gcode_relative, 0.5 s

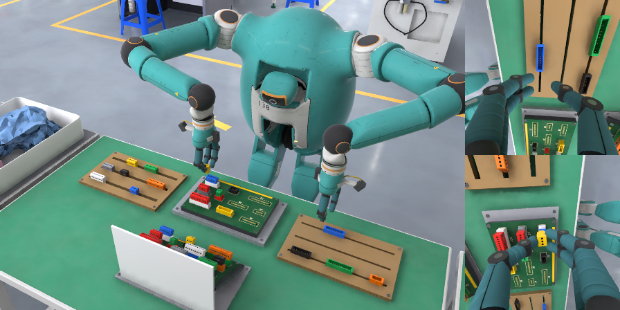R 411 -115 103, -7 0 -100, -100 0 7, 10, tips 0 -14 145, 12 12 147, -12 13 146. L 427 256 90, -4 0 -100, 100 -1 -4, 26, tips 0 22 146, 12 -21 147, -12 -21 147. Base. Camera 1302 400 880, -73 -35 -58, -44 90 2

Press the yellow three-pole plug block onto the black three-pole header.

T1 G91 G1 X-1.7 Y81.6 Z-13.5 A0.3 B0.5 C0.0 S0.0
T2 G91 G1 X-7.8 Y26.2 Z-36.2 A-0.2 B-0.2 C0.5 S26.1
